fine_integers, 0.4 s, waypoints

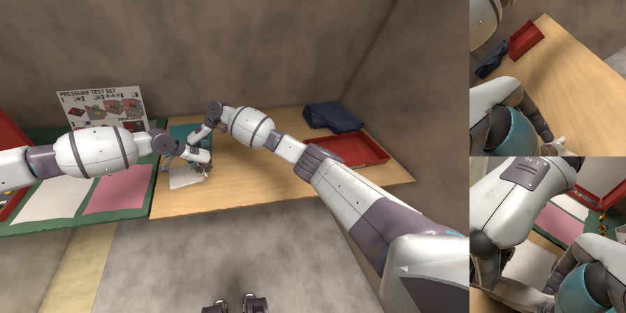R 700 104 77, -9 2 -100, -15 99 3, 0, tips 22 45 152, 25 70 154, 9 56 79. L 604 86 75, 10 -1 -100, -11 99 -2, 0, tips 22 -45 152, 24 -71 153, 9 -56 79. Base. Camera 154 -9 699, 64 -7 -77, -12 -99 0
69987,10406,7670,2253,-30397,-358,0,2233,4472,15225,2546,6968,15362,903,5552,7884,60435,8648,7490,-1650,30398,-247,0,2158,-4503,15205,2450,-7074,15324,863,-5568,7855,0,0,0

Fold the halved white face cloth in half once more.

69492,13081,8470,2178,-30403,-646,0,2334,5955,14728,2725,5697,14873,903,5555,7874,59963,11522,8490,-1337,30535,-104,0,2256,-5952,14774,2648,-5712,14892,861,-5529,7836,32,46,-7
